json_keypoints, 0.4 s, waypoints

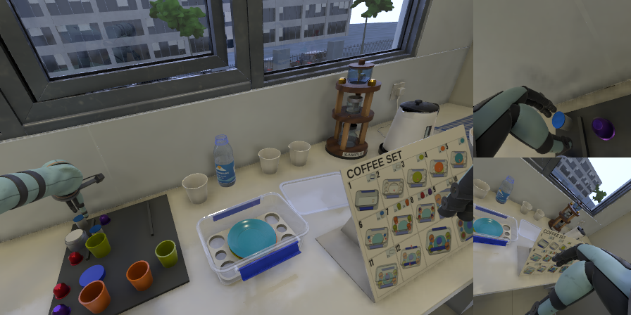R 363 -77 1138, 0 0 -100, 100 0 0, 81, tips 13 -10 103, 18 89 104, 3 90 105. L 490 730 830, 0 -1 -100, -24 -97 1, 44, tips 13 -11 105, 17 -67 105, 4 -68 105. Base. Camera 207 38 1297, 78 36 -51, 37 -92 -9
{"right": {"points": [363.1, -76.9, 1257.8, 312.8, -77.4, 1137.8, 413.4, -77.5, 1137.8], "thumb": [12.6, -10.4, 103.3], "index": [17.8, 89.0, 104.3], "middle": [3.4, 89.6, 105.3]}, "left": {"points": [490.7, 730.5, 950.5, 482.7, 698.8, 830.7, 498.2, 760.9, 830.3], "thumb": [12.9, -11.1, 104.8], "index": [17.3, -67.5, 105.4], "middle": [3.6, -68.0, 105.3]}, "base": [0.0, 0.0, 0.000]}

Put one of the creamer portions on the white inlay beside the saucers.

{"right": {"points": [363.5, -78.5, 1257.7, 313.0, -78.6, 1137.8, 413.6, -78.6, 1137.6]}, "left": {"points": [486.7, 762.9, 946.7, 480.0, 732.7, 826.6, 492.8, 794.2, 826.8], "thumb": [12.8, -11.9, 104.8], "index": [17.4, -67.9, 105.3], "middle": [3.6, -67.7, 105.3]}, "base": [-0.3, 0.0, 0.000]}
